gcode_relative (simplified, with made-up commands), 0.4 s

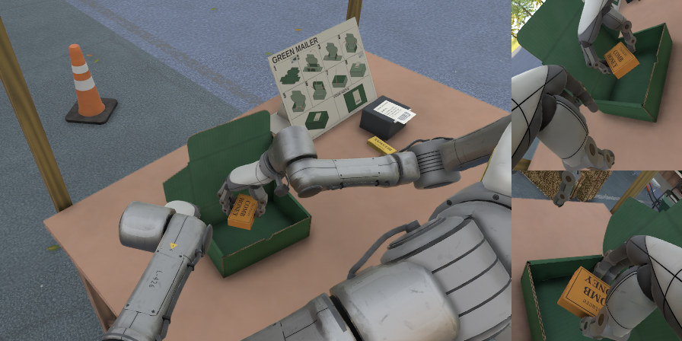R 584 66 133, 0 -1 -100, 86 52 -1, 51, tips 13 17 134, 25 85 136, 7 85 135, -12 85 131. L 568 240 172, 10 -4 -99, -54 84 -9, 39, tips 12 -13 134, 16 -89 136, 7 -47 80, -11 -44 71. Base. Camera 24 559 938, 54 -51 -67, -69 -73 0

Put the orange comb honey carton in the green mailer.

T1 G91 G1 X3.4 Y2.2 Z-0.5 A0.0 B-0.2 C0.7 S36.5
T2 G91 G1 X-0.3 Y-0.2 Z0.3
